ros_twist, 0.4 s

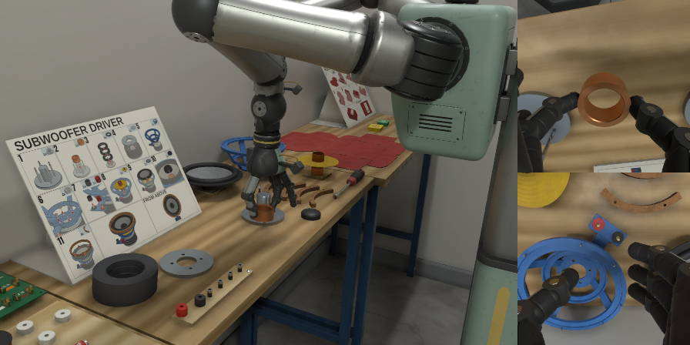R 588 -271 1023, -1 0 -100, -6 100 0, 48, tips 0 -34 145, 23 32 147, 0 32 147, -23 32 147. L 395 129 934, 1 1 -100, 24 97 2, 44, tips 0 32 145, 23 -81 144, 0 -29 147, -23 -81 144. Base. Camera -92 1073 1380, 44 -84 -32, -88 -48 3

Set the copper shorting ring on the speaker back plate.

right_twist: {linear: {x: 0.001, y: -0.002, z: -0.001}, angular: {x: 0.00, y: 0.00, z: 0.00}}
right_gripper: {position: 0.048}
right_thumb: {thumb_x: 0.000, thumb_y: 0.000, thumb_z: 0.000}
right_index: {index_x: 0.000, index_y: 0.000, index_z: 0.000}
right_middle: {middle_x: 0.000, middle_y: 0.000, middle_z: 0.000}
right_ring: {ring_x: 0.000, ring_y: 0.000, ring_z: 0.000}
left_twist: {linear: {x: 0.128, y: -0.215, z: 0.068}, angular: {x: 0.01, y: 0.02, z: 0.59}}
left_gripper: {position: 0.029}
left_thumb: {thumb_x: 0.000, thumb_y: 0.000, thumb_z: 0.000}
left_index: {index_x: 0.000, index_y: 0.000, index_z: 0.000}
left_middle: {middle_x: 0.000, middle_y: 0.000, middle_z: 0.000}
left_ring: {ring_x: 0.000, ring_y: 0.000, ring_z: 0.000}
cmd_vel: {linear: {x: 0.000, y: 0.000}, angular: {z: 0.000}}
